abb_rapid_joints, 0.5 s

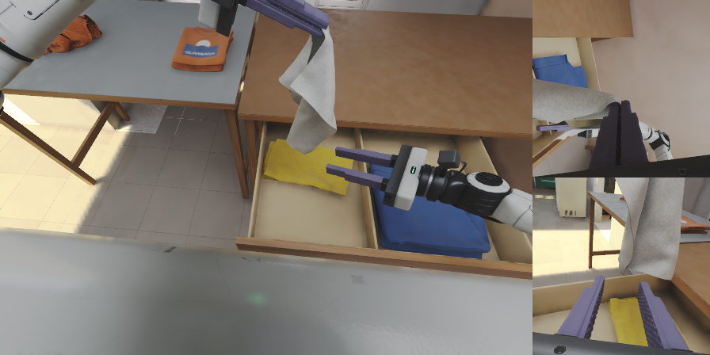R joints 34 67 -69 108 158 -22 -106, 450 -128 227, 40 86 -31, 91 -42 0, 45. L joints 76 35 -62 88 125 -59 42, 509 -34 489, -1 -93 -37, 0 -37 93, 2. Torso joints 372. Base. Head 6 60. Camera 136 7 669, 50 5 -87, 10 -100 0
T_ROB_R: MoveAbsJ [34.3,67.5,-68.7,107.6,158.2,-21.9,-105.8], vmax, fine, tool0;
T_ROB_R: g_MoveTo 45.3;
T_ROB_L: MoveAbsJ [76.3,34.9,-61.6,88.1,124.8,-58.7,42.0], vmax, fine, tool0;
T_ROB_L: g_MoveTo 1.9;
Set_torso [372.0];
Set_base [0.0,0.0,0.0];
Set_head [5.6,60.1];

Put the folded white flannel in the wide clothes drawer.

T_ROB_R: MoveAbsJ [25.7,60.4,-59.2,102.8,159.3,-25.2,-110.9], vmax, fine, tool0;
T_ROB_R: g_MoveTo 42.3;
T_ROB_L: MoveAbsJ [76.4,34.9,-61.6,88.1,124.8,-58.8,42.0], vmax, fine, tool0;
T_ROB_L: g_MoveTo 2.9;
Set_base [0.2,0.0,0.0];
